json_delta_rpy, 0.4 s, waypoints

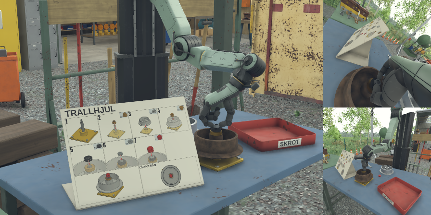R 587 102 129, 0 -3 -100, -24 -97 3, 7, tips 22 38 129, 24 75 130, 8 52 89, -13 49 80. Base. Camera 2029 -529 614, -93 27 -25, 28 96 0

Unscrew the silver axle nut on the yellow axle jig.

{"arm": {"position": {"x": -0.2, "y": -1.0, "z": 0.3}, "rotation": {"roll": -0.1, "pitch": 0.1, "yaw": 15.9}, "grip": 0.04, "thumb": {"thumb_x": 1.0, "thumb_y": 1.8, "thumb_z": -1.8}, "index": {"index_x": 1.1, "index_y": -4.1, "index_z": -1.5}, "middle": {"middle_x": 0.0, "middle_y": 0.0, "middle_z": -1.0}, "ring": {"ring_x": 0.0, "ring_y": 0.0, "ring_z": -0.5}}}
